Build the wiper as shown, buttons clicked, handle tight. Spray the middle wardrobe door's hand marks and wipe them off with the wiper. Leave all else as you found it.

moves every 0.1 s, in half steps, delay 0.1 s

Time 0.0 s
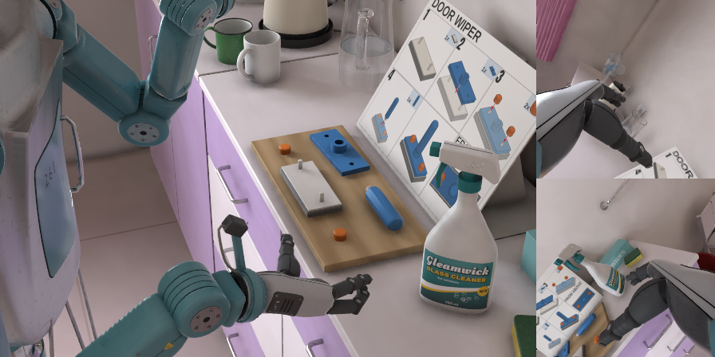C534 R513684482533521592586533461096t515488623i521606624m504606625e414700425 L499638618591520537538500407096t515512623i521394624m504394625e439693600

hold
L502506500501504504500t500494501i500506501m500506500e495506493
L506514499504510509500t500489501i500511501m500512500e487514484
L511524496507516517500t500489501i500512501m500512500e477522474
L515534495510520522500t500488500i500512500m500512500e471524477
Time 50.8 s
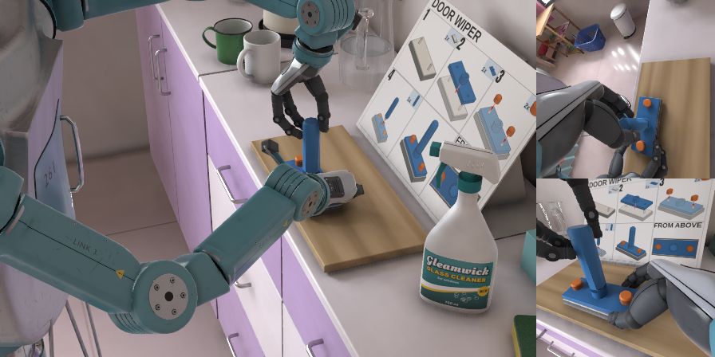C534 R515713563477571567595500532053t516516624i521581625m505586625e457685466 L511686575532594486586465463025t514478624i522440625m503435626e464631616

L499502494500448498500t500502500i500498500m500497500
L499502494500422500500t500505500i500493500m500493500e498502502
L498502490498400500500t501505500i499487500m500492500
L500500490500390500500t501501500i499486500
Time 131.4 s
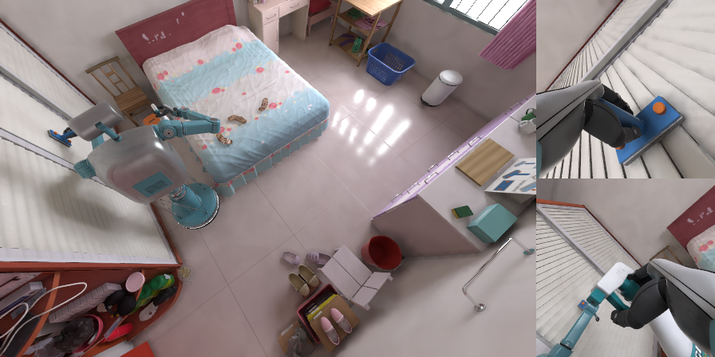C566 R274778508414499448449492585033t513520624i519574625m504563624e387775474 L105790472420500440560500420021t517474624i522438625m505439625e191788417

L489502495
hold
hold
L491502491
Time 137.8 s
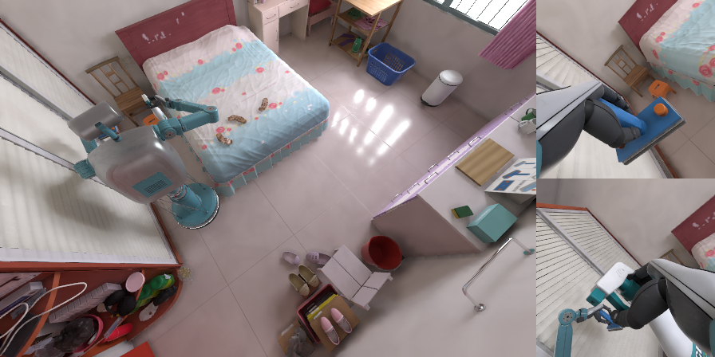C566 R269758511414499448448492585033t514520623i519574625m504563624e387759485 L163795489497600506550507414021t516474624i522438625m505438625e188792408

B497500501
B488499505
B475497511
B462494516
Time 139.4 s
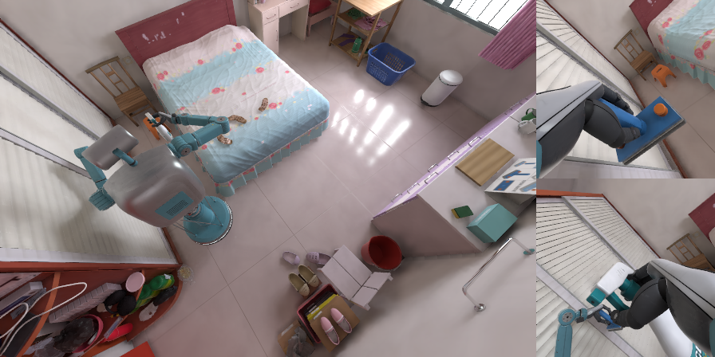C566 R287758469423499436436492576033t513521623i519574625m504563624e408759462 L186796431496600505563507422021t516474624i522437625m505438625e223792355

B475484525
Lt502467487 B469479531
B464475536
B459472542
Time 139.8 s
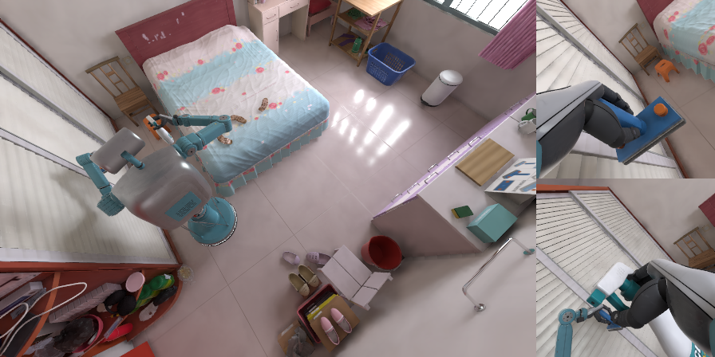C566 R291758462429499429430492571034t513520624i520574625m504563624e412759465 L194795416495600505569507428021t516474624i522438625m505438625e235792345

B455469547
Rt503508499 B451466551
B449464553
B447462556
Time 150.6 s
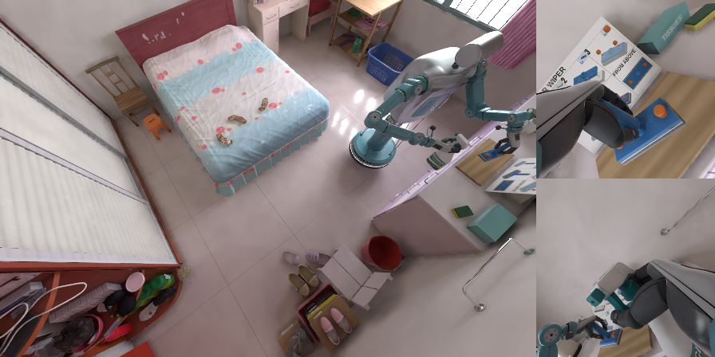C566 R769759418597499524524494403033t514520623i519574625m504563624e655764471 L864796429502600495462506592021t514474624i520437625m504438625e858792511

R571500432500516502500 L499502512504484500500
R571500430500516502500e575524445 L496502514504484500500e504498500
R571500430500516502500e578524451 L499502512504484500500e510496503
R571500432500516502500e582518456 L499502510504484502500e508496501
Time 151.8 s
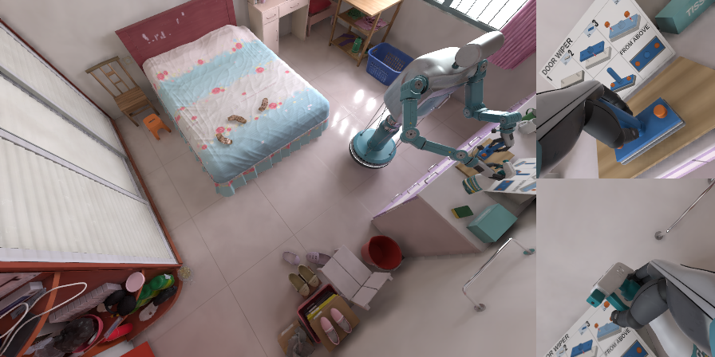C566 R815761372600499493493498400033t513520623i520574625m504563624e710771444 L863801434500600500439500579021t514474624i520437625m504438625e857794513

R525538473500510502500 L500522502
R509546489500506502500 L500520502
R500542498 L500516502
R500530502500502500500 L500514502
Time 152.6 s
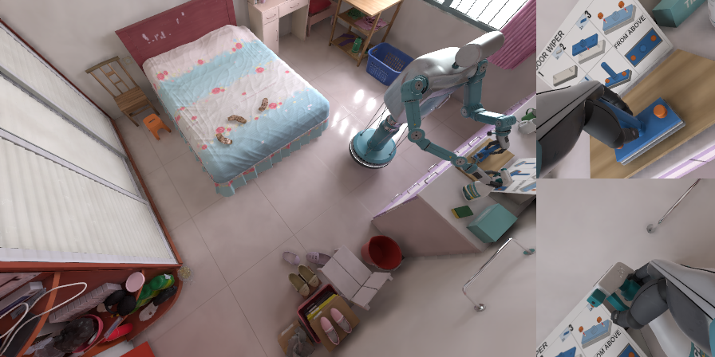C566 R820774367599499487487499401033t513520623i520574625m504563624e726778449 L864808435500600500439500579021t514474624i520437625m504438625e856797516

hold
hold
hold
R498494502 L500496502
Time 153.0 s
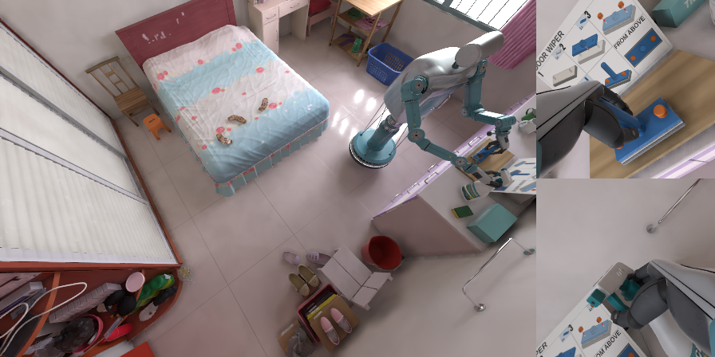C566 R820774367599499486486499401033t513520623i520574625m504563624e726778449 L863808434500600500439500579021t514474624i520437625m504438625e856797516

hold
hold
hold
R500498502
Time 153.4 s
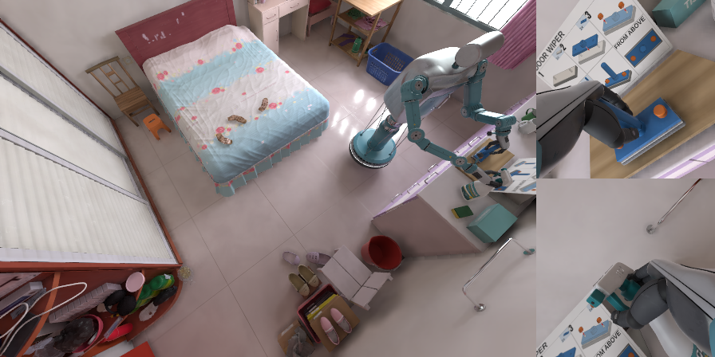C566 R820774367599499486486499401033t513520623i520574625m504563624e726778449 L863808434500600500439500579021t514474624i520437625m504438625e856797516

R500502502
R500506502
R500508500t503507500
R500508500
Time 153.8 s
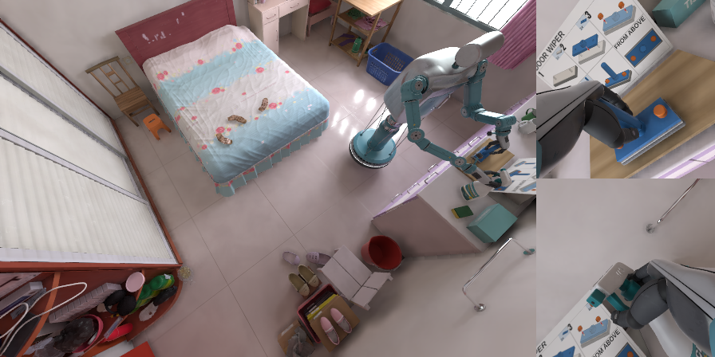C566 R820775367599499487487499401033t513520623i520574625m504563624e726779449 L863808434500600500439500579021t514474624i520437625m504438625e856797516

R500508502
R500508502
R500496502500500500500
hold
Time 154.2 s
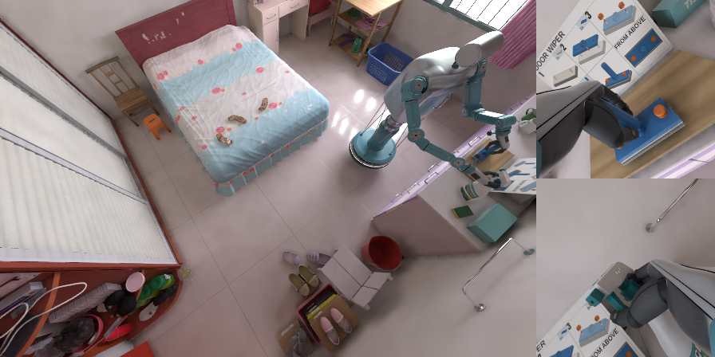C566 R820776367599499487487498401034t514520624i520574625m504563624e727779450 L863807435500600500439500579021t514474624i520437625m504438625e856797516

hold
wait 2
R500496500
R500496500500500502500
L500500502
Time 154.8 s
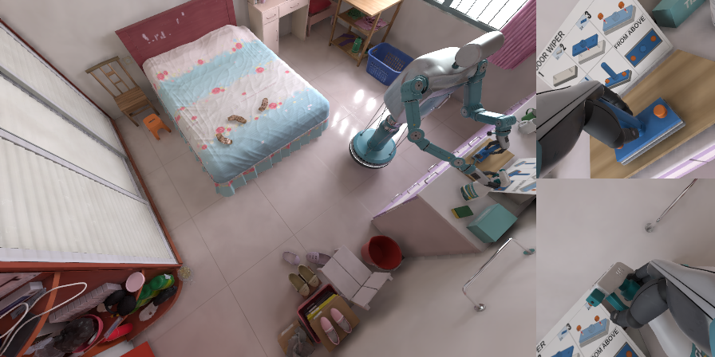C566 R820776367599499487487499401034t514520624i520574625m504563624e727779450 L863808434500600500439500579021t514474624i520437625m504438625e856797516

R498496502 L500504502
L500508500
L500510500
L500510502
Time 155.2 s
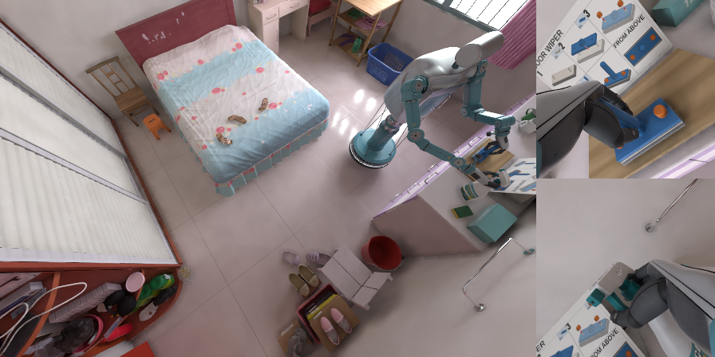C566 R820776367599499487487499401034t514520624i520574625m504563624e726779450 L863809434500600500439500579021t514474624i520437625m504438625e856797516

L500510502
R500496502500500500500 L500498502t504468487
hold
hold
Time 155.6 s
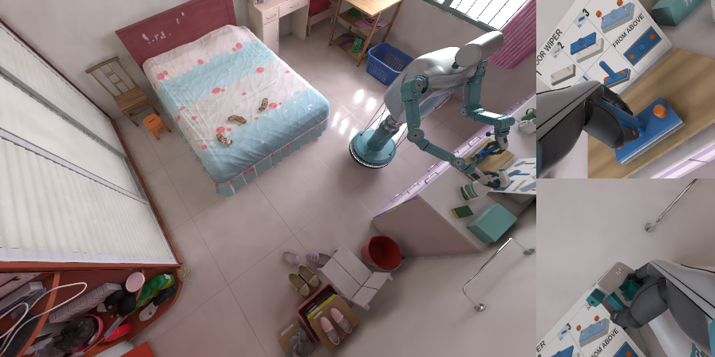C566 R820776367599499487487499401034t514520624i520574625m504563624e726779450 L863809434500600500439500579021t514474624i520437625m504438625e856798517

hold
hold
R500496500
R500498500t502506499i500496499m500499499 Lt502477493i500513496m501510496
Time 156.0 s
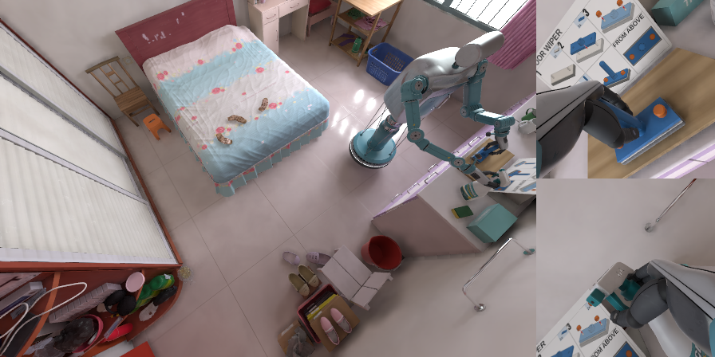C566 R820776367599499487487499401034t514520624i520574625m504563624e726779450 L863809434500600500439500579021t514474624i520437625m504438625e856798517

Rt500502500i500499500m500499500 Lt500493499i500504499m500503499
R500500502498502504500t500499500i500501500m500501500 Lt500501500i500499500m500499500
R500502502t500499500i500501500m500501500 Lt500501500i499498500m500499500
R500506500500500502500t500499500i500501500m500502500 Lt500501500i499498500m500498500
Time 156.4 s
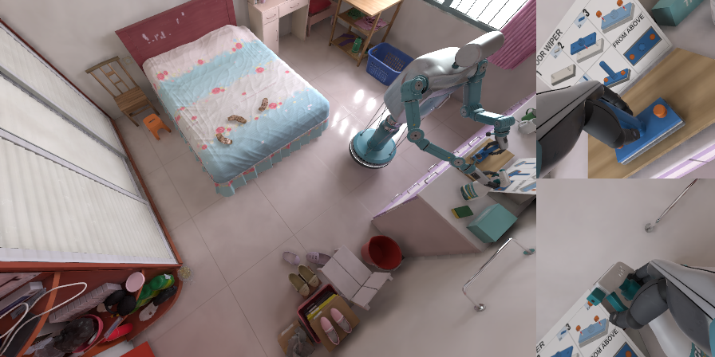C566 R820776367599500486486499401039t514516624i519576625m504565625e726780450 L863809435500600500439500579025t514476624i521436625m503436626e856798517

R500510500i500501500m500502500 Lt500502500i500498500m500498500
R502512500t500495500i501505500m500509500 L500498500t500505500i500494500m500492500
R502514500t500489500i501511500m500519501 L500496500t500509500i501488500m500487500
R500508500t501484500i502516500m500520501 L500488500t501512500i501484500m501484500
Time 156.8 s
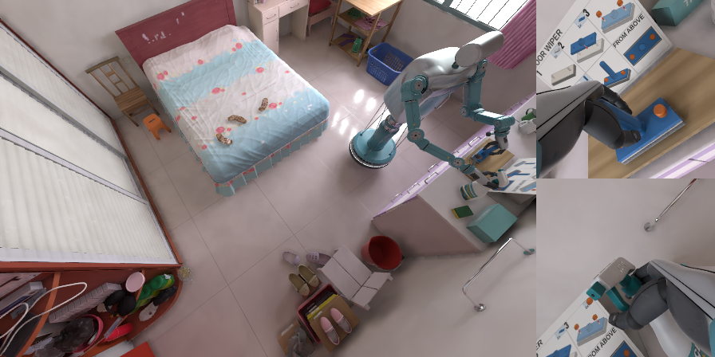C566 R820778367599500486486499401047t514514624i520580625m504571625e727780450 L863809435500600500439500579033t514479624i520431625m503431626e856798517

R498506500t501483500i501516500m500522500 L500468500t501513500i501484500m501485500
Rt501490500i501509500 L500444500
Rt500496500i500503500 L500416500
R498500500 L500402502500500502500t500501500
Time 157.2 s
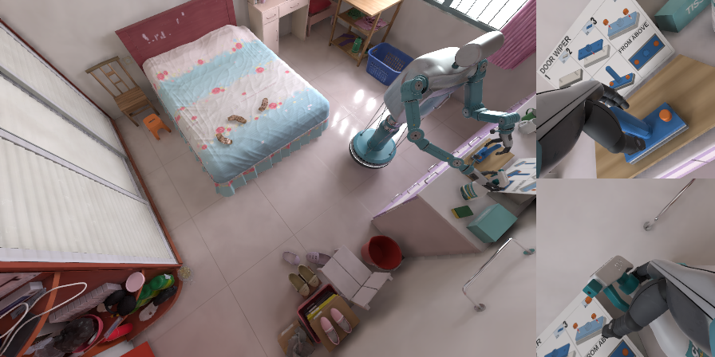C566 R820779367599500486486498401085t515496624i521597626m504595625e727780451 L863800435500600500439500579063t515493624i521414626m504414626e856795514

R488500501t500501500 L501408510500502504500
R477500503 L504422517498504504500e536458482
R465498506 L509440527495506509500e575454513
R451498508 L515458542491514521500e574474537
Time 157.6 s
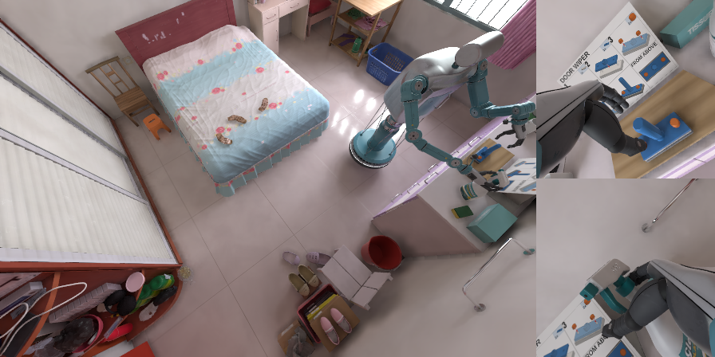C566 R816779367599500486486499401084t515497624i521597626m504596625e725781451 L864782437498600498441500581065t515493624i521413625m504414626e861787507

R434496510 L518474553488520529500e560496554
R418494512 L517482558488522531500e554506567
R416488512 L519486563488520531500e555504579
R428488511 L518486565488520531500e552502589
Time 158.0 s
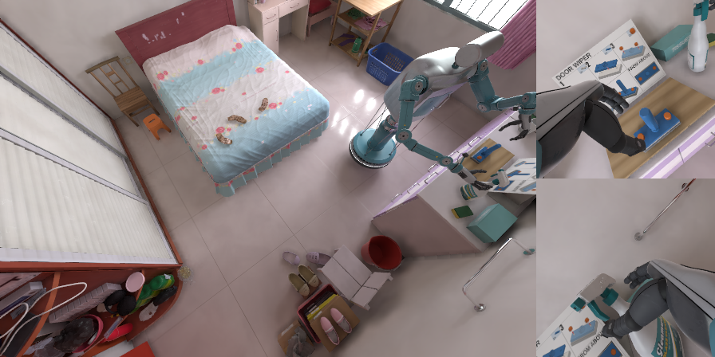C566 R801778370599500486486499401084t515497624i521597626m504596625e709783451 L866776448478597492453497588065t515493624i521413625m504414626e875784517

R453492508 L520488565486522531500e545500594
R479498504 L521488563486522533500e539498597
R496498500 L519488563488522533500e526502588
L519488563488520531500
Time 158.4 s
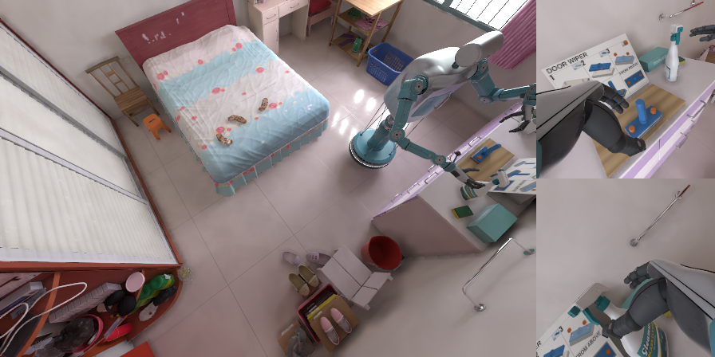C566 R793776371599500486486499401084t515497624i521597626m504596625e698782452 L870773462455588488468497595065t515493624i521413625m504414626e885784537

L517490556489518527500
R500500500 L513492544491516523500
L509496529496510516500
L505498513499504506500
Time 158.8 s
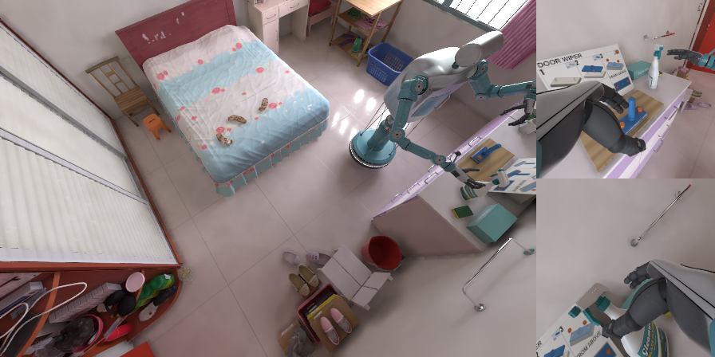C566 R793776371599500486486499401084t515497624i521597626m504596625e698782452 L872770473438577488481500598065t515493624i521413625m504414626e884787548

hold
hold
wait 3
L500502498
R502502498
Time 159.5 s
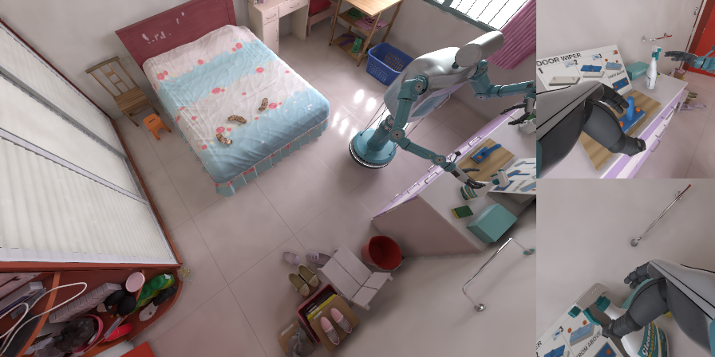C566 R793776371599500486486499401084t515497624i521597626m504596625e698782452 L872770474437577488482500598065t515493624i521413625m504414626e884787549

hold
R500500500
hold
hold
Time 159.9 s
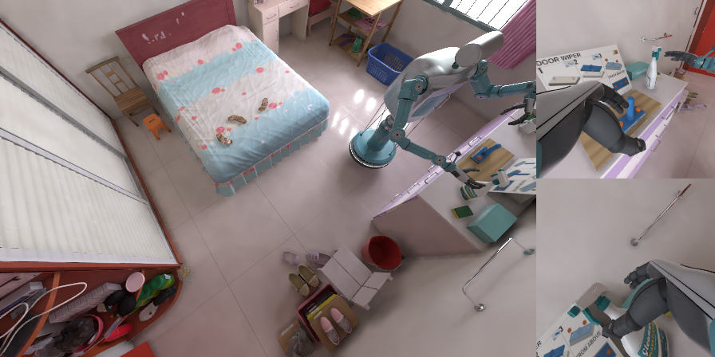C566 R793777371599500486486499401084t515497624i521597626m504596625e698782452 L872770474437577488482500598065t515493624i521413625m504414626e884787549

hold
hold
hold
hold
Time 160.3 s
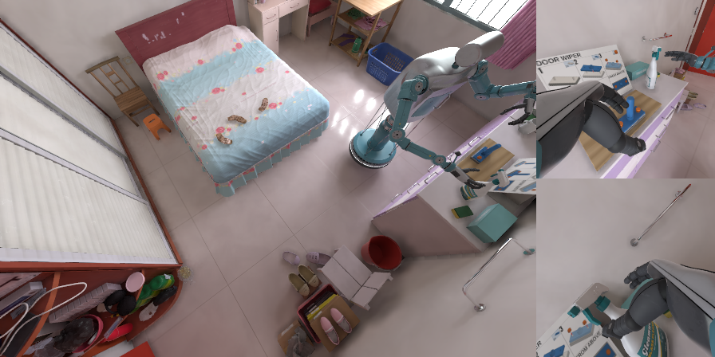C566 R793777371599500486486499401084t515497624i521597626m504596625e698782452 L872770474437577488482500598065t515493624i521413625m504414626e884787549

hold
hold
hold
hold
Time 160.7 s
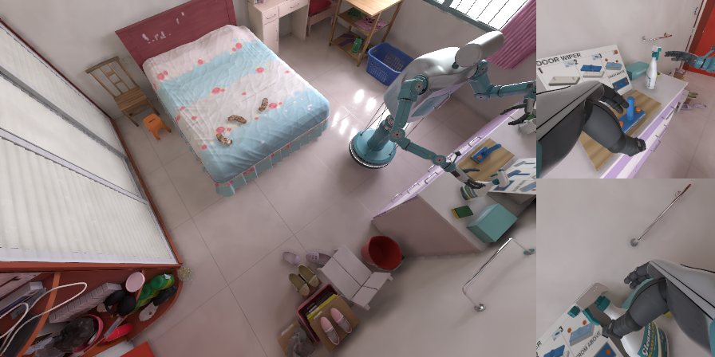C566 R793777371599500486486499401084t515497624i521597626m504596625e698782452 L872770474437577488482500598065t515493624i521413625m504414626e884787549

done
